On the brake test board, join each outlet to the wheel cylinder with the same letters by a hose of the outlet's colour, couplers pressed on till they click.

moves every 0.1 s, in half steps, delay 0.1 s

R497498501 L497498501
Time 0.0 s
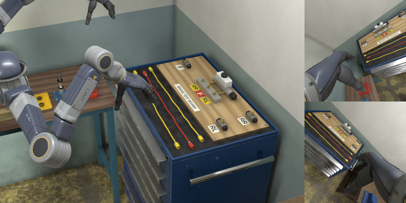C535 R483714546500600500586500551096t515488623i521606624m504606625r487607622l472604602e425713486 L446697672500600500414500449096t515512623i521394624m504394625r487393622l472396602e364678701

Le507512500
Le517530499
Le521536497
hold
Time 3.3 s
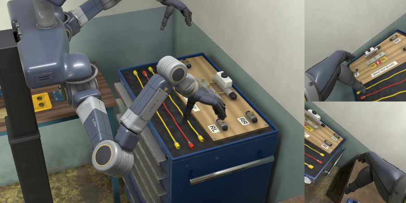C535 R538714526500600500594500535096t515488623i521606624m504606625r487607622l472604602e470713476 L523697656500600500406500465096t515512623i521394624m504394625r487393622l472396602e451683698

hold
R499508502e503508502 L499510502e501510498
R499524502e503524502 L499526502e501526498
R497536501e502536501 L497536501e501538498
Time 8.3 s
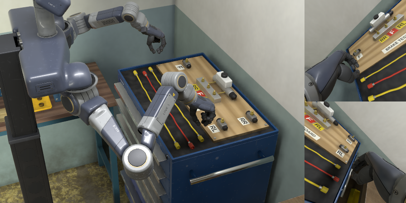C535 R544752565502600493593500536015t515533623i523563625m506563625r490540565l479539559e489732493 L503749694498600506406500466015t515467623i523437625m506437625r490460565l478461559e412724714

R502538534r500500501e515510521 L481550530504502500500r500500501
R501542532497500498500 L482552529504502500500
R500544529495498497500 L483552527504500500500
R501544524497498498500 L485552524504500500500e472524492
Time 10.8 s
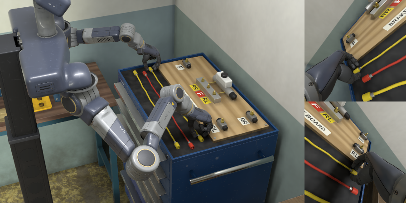C535 R544775577504599489593500536021t515529625i524565625m506565626r490540566l479539559e490741500 L498775701496599511406500466021t515471625i524435625m506436625r490460566l478461559e400739709

R498514499 L497514501
Lm500499500
L497510501
L500510500499500502500
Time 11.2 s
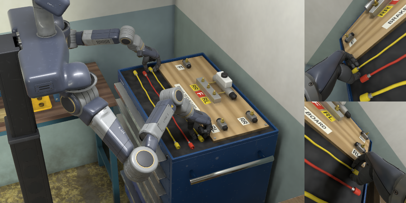C535 R544777577505599489593499536021t515529624i524565625m506565626r490540566l479539559e490742500 L498777701497599511406501466020t515471624i524435625m506435625r490460566l478461559e400740709

Ri500500501
Rt500505500i500497501m500495500 Lt500496500i500503501m500504500
R498510499t500506500i500496501 Lt500495500m500505500
Ri500495500m500494500 L497510501t500494500i500504500m500505500
Rt500501500i500498500m500499500 Lt500495500i500506500m500505500
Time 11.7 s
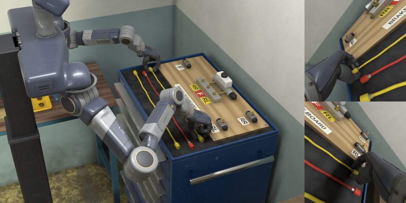C535 R545777577505599490593499536014t515533625i524562626m506561626r490540566l479539559e490742500 L498777701498599511406501466015t515468625i523438626m506439626r490460566l478461559e400740709

Rt501508498i499496499m500496498r500500499l500500499 Lt500496499i500503499m500502499
Rt501515494i499493497m499493496r500500497l500500497 Lt501488496i499507498m500505497r500500498l501500498
Rt502519492i498490496m499490495 Lt502481493i498510496m500508495r500500497
Rt501516494r500500497 Lt502482493m500510495l501499497
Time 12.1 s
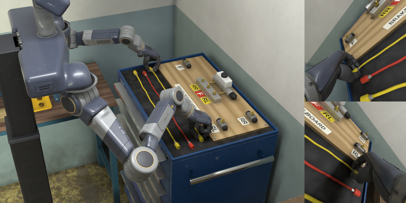C535 R545777577506599490593498536010t516536624i523561625m506561625r490540564l479539558e490742500 L498777701498599511406501466010t515465624i523440625m506440625r490460565l479461558e400740709

R495508497t501517494i499490497r500500497l501501498 Lt501482493i499509497r500500497
R495506497l501501498 L494506498r500500497l501500498
R495504497r500500497l501501498 L496502500r500500497l500500498
Rr500500497l500500498
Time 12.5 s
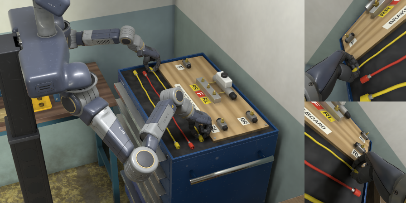C535 R545777577505599490593499536009t516537623i524560625m506561625r490540561l479540555e490742500 L498777701497599511406501466009t516464624i524441625m507440625r490460561l479460556e400740709

L497502498r500500497l500500498
Rr500501497l500500498
Lr500499497l500499498
R497500498 L497500498
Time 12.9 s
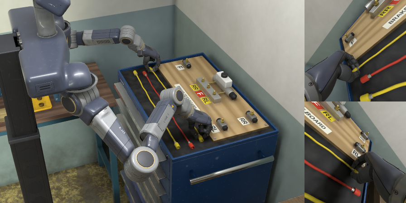C535 R545777577505599489593499536009t516536624i524560625m506561625r491541558l479540553e490742500 L498777701497599511406501466009t516464624i524441625m507440625r491460559l479460553e400740709

R497488501502500501500r499501499l500501499 L498486496500500500500
R501474503504500500500 L500472496498498496500r499499499l500499499
R505462503514504500500t501514495i499493498m500491497r499501499l500501499 L506462499491492487500
R512460503524508499500t500511496i499494498m500493497r500501499 L507460500485488479500e486506496
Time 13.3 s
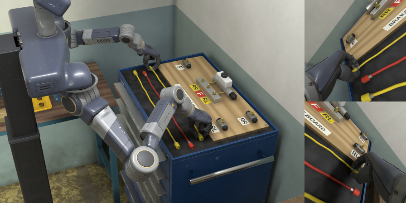C535 R545773578504600492594499535009t516536624i524559625m506561625r490542557l478541552e490741500 L499773701499600509407502464009t516464624i524441625m507440625r490459557l478459552e400739709

R517462504530510498500 L508462498483486475500t501488496i499505498m499508497r500498499l500499499
R521464504533510497500m499492497r500501499 L513464499481484474500
R525468506533510497500t501512496e483516496 L518468497481484474500
R529470507533512497500e488514500 L522470495482484472500
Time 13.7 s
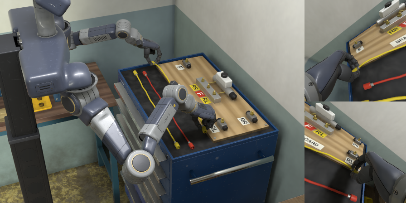C535 R549765580506599515596490527009t516536624i524559625m506560625r490543556l478542551e486745499 L502765700517598496413514453009t516464624i524441625m507440625r490457556l478458551e397744706

R532470509533512497500 L524472492482484472500
R537472509533510497500 L526472488482484472500
R538474510533510497500 L531474484482484472500
R539476513531510496500 L536478481481484474500
